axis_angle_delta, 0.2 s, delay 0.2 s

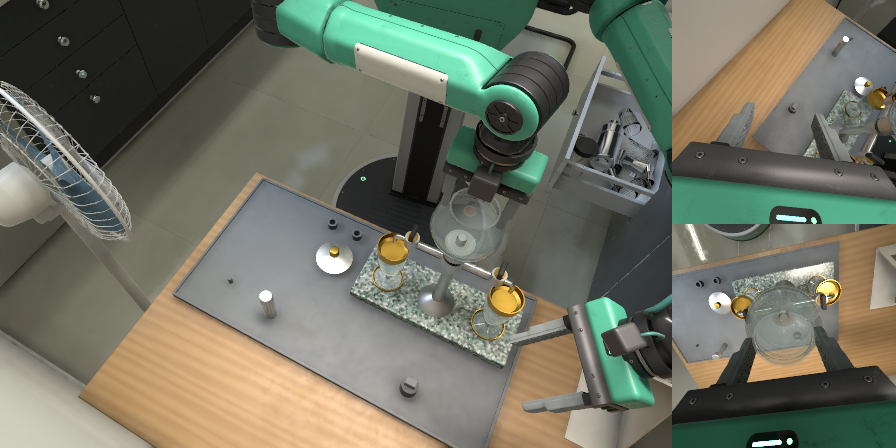R 601 159 359, -1 0 -100, 12 99 0, 71. L 791 277 323, 24 -63 -74, -93 -36 1, 70. Base. Camera 1035 119 925, -50 -20 -84, -36 93 0

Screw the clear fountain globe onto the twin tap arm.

right position: 0.0 0.0 -0.2; gripper: 6.2
left position: 0.0 0.0 0.0
base: 0.0 0.0 0.0
